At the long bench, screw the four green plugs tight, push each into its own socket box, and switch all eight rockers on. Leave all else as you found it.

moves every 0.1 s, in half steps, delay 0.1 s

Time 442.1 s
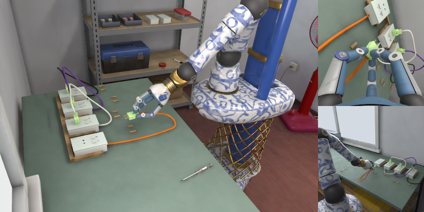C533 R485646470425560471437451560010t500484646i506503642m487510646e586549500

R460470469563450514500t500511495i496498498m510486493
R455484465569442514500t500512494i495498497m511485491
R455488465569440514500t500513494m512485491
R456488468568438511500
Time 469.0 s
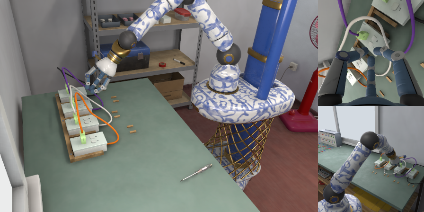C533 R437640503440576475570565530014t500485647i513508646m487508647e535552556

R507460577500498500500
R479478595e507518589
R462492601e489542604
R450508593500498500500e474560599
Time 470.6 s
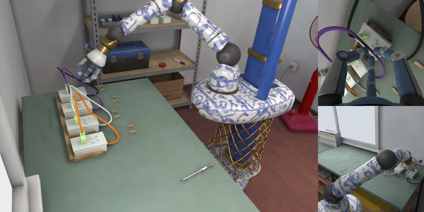C533 R421644530441577474570564531014t500485647i513508646m487508647e526570582

R476522489
R470528488
R473528486
R481524489
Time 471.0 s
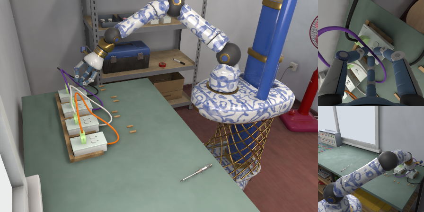C533 R417648528442577474570564531014t500485647i513508646m487508647e522574581

R489524494
R494526498
R498526499
R500518500
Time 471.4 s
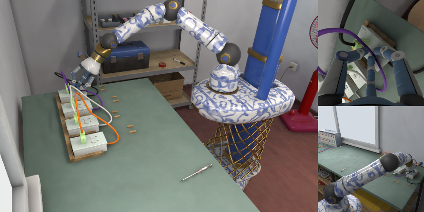C533 R414654526441577474570564531013t500485647i513507646m488507646e518578579

R502508501
R502486501
R507464505m498504502
R528446512m498504502
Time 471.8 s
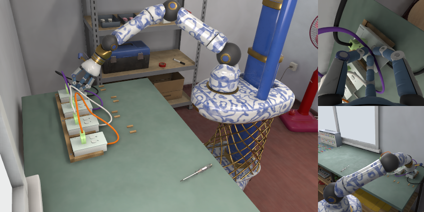C533 R415653527441577474570564531012t500485647i513507646m488506646e520576579

R544444520
R535464514m499500500
Rm500499499
hold
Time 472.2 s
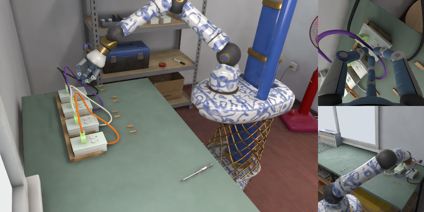C533 R421644530441576474570565531014t500485647i513507646m487509647e526569582

R500500500
hold
hold
hold
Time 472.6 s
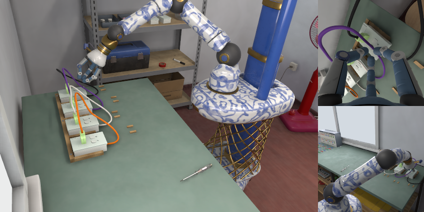C533 R421644529441577474570564531014t500485647i513507646m487508646e526569582

hold
R487510493
R477522488
R469530485
